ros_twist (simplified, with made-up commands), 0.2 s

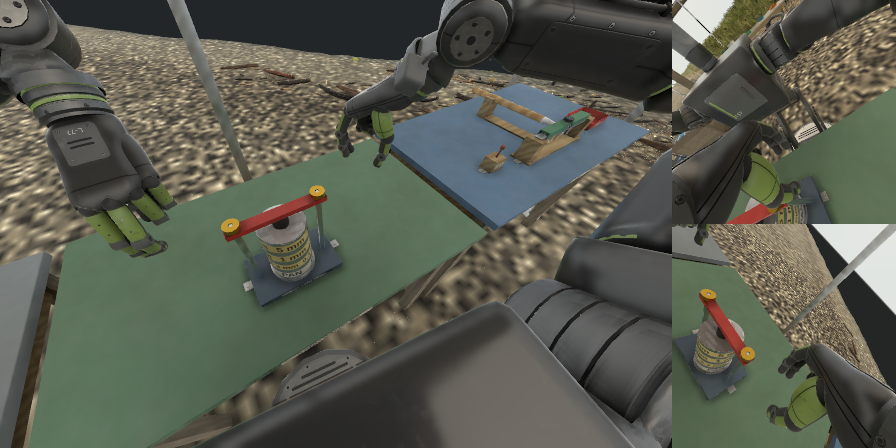R 406 -212 1041, 0 0 -100, 84 54 0, 48, tips 15 15 124, 24 78 125, 6 79 125, -10 40 66, -21 39 59. L 359 141 1043, 1 0 -100, 99 17 1, 48, tips 15 -15 124, 24 -78 125, 6 -78 125, -10 -40 66, -22 -39 59. Base. Head -22 52. Camera 91 -29 1291, 57 -23 -79, -38 -93 0

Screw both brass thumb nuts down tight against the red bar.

finished: true
